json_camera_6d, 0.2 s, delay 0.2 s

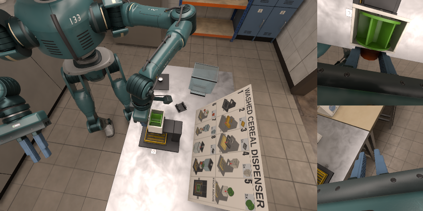R -344 146 437, 33 91 23, -90 38 -23, 20. L -53 53 602, 0 51 86, -16 85 -51, 39. Base. Camera 708, 0 -51 -86
{"right": {"position": [-0.344, 0.146, 0.437], "rotation": [0.297, 0.134, -0.945, -0.896, 0.382, -0.228], "gripper": 0.020}, "left": {"position": [-0.053, 0.053, 0.602], "rotation": [0.988, 0.135, -0.079, -0.156, 0.849, -0.505], "gripper": 0.039}, "base": [0.000, 0.000, 0.000]}

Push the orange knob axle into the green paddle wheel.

{"right": {"position": [-0.344, 0.146, 0.437], "rotation": [0.297, 0.133, -0.945, -0.896, 0.382, -0.228], "gripper": 0.020}, "left": {"position": [-0.053, 0.053, 0.601], "rotation": [0.988, 0.134, -0.079, -0.156, 0.849, -0.506], "gripper": 0.079}, "base": [0.000, 0.000, 0.000]}
